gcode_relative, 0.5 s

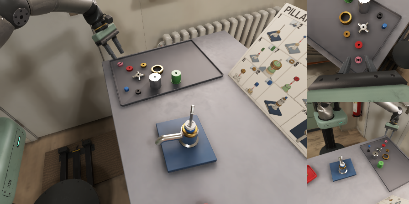R 542 434 71, 28 -34 -90, -77 -64 0, 42. Base. Camera 527 -292 530, 13 63 -76, 95 -31 -9

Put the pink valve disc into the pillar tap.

G91 G1 X-0.4 Y1.1 Z-22.6 A-0.3 B0.0 C-0.2 S42.1
